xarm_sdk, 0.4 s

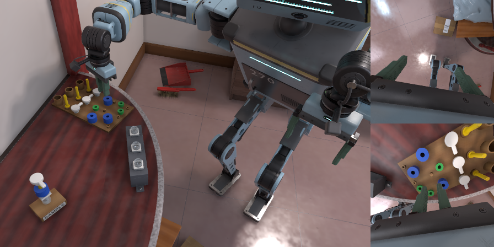R 454 -494 108, 0 -1 -100, -5 -100 1, 22. L 380 206 297, 0 0 -100, 0 -100 0, 110. Base. Camera 961 229 805, -59 -40 -70, -63 77 9
right.set_servo_cartesian([454.4, -493.9, 108.5, 179.7, 0.1, -2.8])
right.set_gripper_position(166)
left.set_servo_cartesian([379.9, 205.8, 297.2, 180.0, 0.0, 0.0])
left.set_gripper_position(850)
base.move(0.0, 0.0, 0.0)

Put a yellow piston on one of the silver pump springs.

right.set_servo_cartesian([435.1, -594.4, 103.0, 179.5, -0.1, -2.8])
base.move(0.0, -0.1, 0.0)
